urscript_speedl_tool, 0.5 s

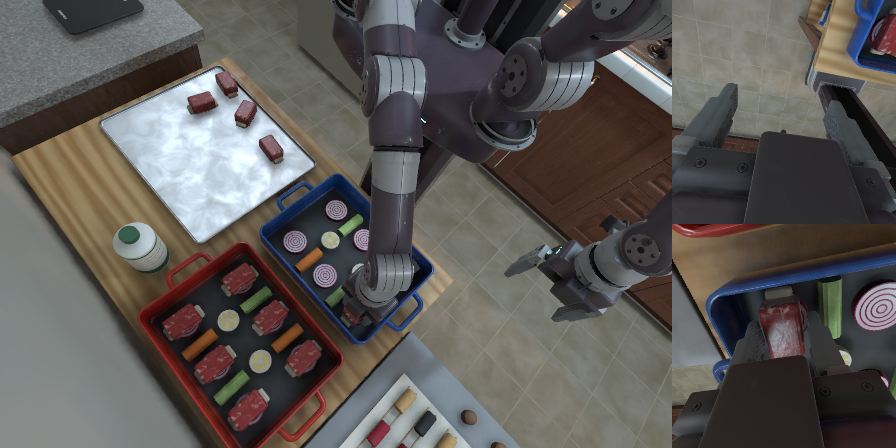R 159 727 145, 0 100 -7, -68 5 73, 47. L 439 543 148, 0 100 0, -69 0 72, 94. Base. Camera 774, 14 90 42, 99 -15 0

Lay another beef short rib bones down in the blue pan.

speedl(in_tool([0.002, 0.001, -0.024, 0.02, 0.01, 0.00]), a=5) # right
rq_move(127) # right
speedl(in_tool([0.000, 0.000, 0.000, 0.00, 0.00, 0.00]), a=5) # left
rq_move(0) # left
set_base([0.000, 0.000, 0.000])
